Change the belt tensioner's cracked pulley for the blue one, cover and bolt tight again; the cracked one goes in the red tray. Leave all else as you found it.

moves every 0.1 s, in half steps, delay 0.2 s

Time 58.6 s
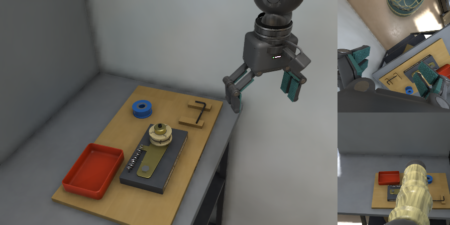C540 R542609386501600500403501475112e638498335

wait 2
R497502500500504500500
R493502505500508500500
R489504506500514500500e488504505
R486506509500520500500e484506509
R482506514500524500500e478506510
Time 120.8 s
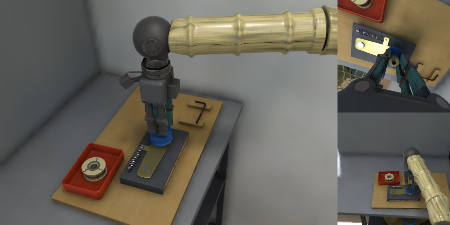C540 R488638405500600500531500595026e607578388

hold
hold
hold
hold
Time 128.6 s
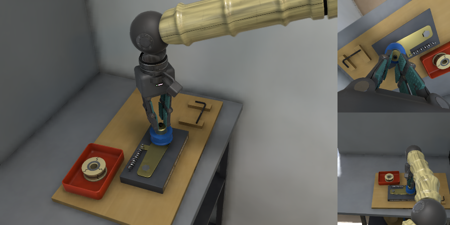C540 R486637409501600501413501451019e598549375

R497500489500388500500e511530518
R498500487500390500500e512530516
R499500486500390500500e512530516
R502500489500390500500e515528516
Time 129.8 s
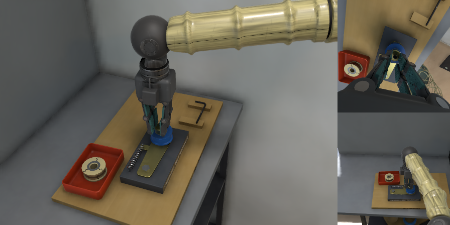C540 R487637403500600500599500483019e606568385

R510500504501398499500e512520508
R509500505500398500500e508526510
R507500507500402500500e506524508
R506500508500414500500e503516505
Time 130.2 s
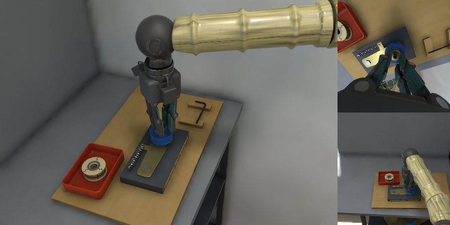C540 R490637403500600500582500557019e609573387

R503500506500432500481e502512504
R500500503500464500500
hold
hold
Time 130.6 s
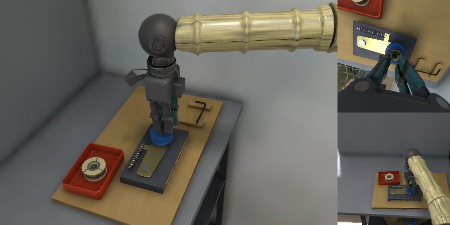C540 R491637405500600500532500595017e611577389

hold
hold
R498500496500530500500
R497500492500560500500e497492497
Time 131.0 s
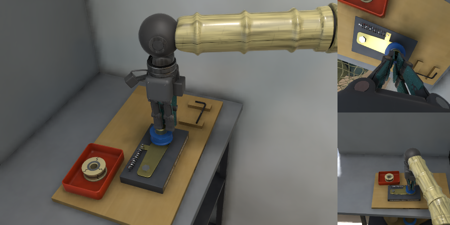C540 R491637405500600500528500596008e611578389

R494500492500582500500e493490496
R492500490500594500500e493482493
R491500492500600500500e491478492
R490500493499602501500e490474491
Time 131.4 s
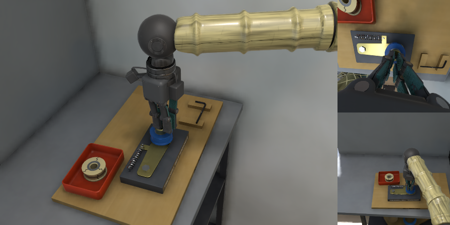C540 R490637404500600500562500579008e610576388

R490500496500602500500e487478491
R489500498500604500500e485478489
R489500501499604501500e485476489
R489500503499606501500e484476488
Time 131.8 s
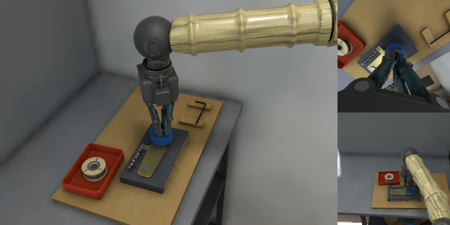C540 R488637403500600501599500514008e608571386

R490500505500606500500e484476488
R492500506500606500500e485476487
R493500507500606500500e485474487
R496500510500608500500e486472485
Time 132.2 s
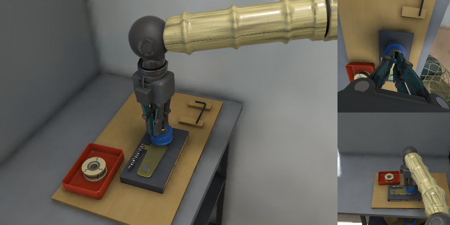C540 R486637404500600501580500440008e604565384

R498500511500610500500e489472485
R501500511500610500500e488472484
R503500511500610500500e488470484
R505500510500612500500e491468483
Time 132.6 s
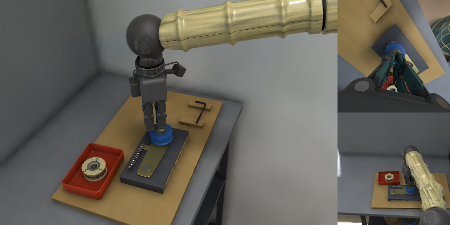C540 R485637406500600500511500401008e601560380

R508500510501612499500e492468482
R509500508501610499500e492466479
R512500505500610500500e490464478
R511500502500610500500e490460475
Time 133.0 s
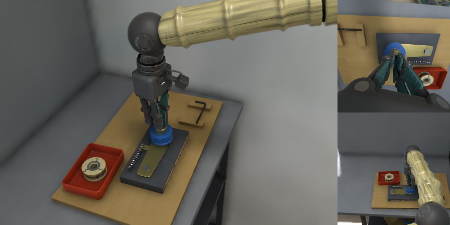C540 R486637408500600501433501425008e599553377

R513500501499610499500e489460474
R513500498499610499500e487460472
R512500495500610497500e486458468
R511500494500606497500e483460466
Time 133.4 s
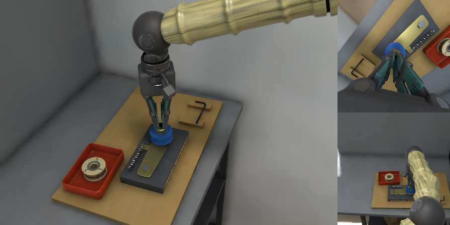C540 R488638410500600500400500499008e597545372

R510500492500592500500e483464468
R505500494500568500510e485474475
R504500496499536499500e489488488
R501498499
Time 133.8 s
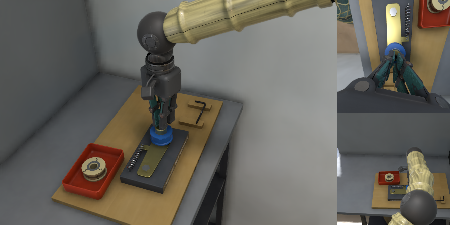C540 R490638409500600500428500569008e594536365

hold
hold
hold
R497498503500470500500
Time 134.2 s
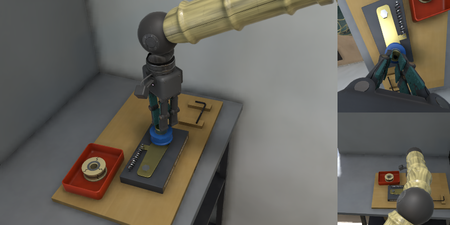C540 R491638408501600500440501580019e593535363

R496498504500438500500e512524522
R492500506500412500500e517536532
R490500505500398500500e517542534
R487500502500392500500e514542532
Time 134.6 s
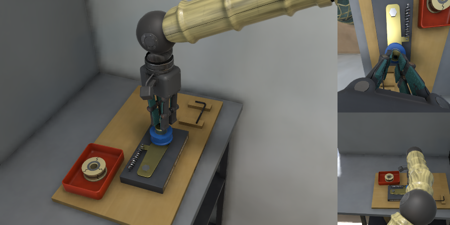C540 R490637409501600500418501558019e594537365

R489500501500390500500e511540529
R489500498500388500500e511540526
R487500496501388501500e508538524
R488500495501390501500e508534521
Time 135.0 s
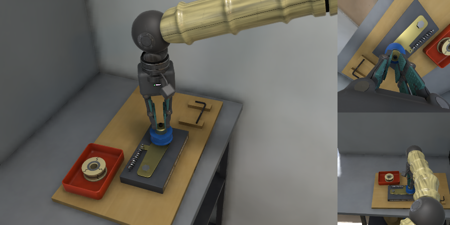C540 R487637409501600500402501480019e597546372

R492500490500390500500e508534521
R494500489500390500500e510534519
R495502488501390499500e508534518
R498500487501390499500e509530516
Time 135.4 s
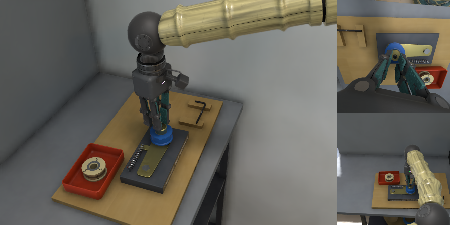C540 R485637408501600501449501414019e599554377

R499500489500390500500e512528516
R502500489500390500500e515528516
R505500488500392500500e515526513
R507500490500394500500e515526513
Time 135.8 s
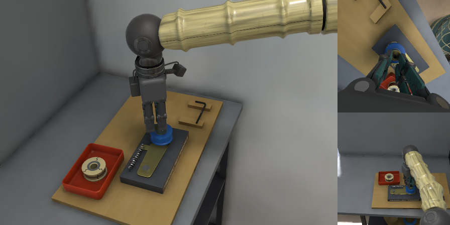C540 R485637405500600501519501402019e601560381

R510500492500394500500e515524513
R511500494500394500500e515524513
R510502495500394500500e515528513
R510500498500394500500e513526512
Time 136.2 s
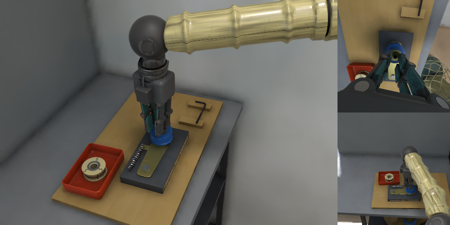C540 R487637403500600501589501455019e605566384

R511500499499396499500e512524511
R511500502501398499500e513522509
R510500504500400500500e510524509
R509502505500400500500e509522508
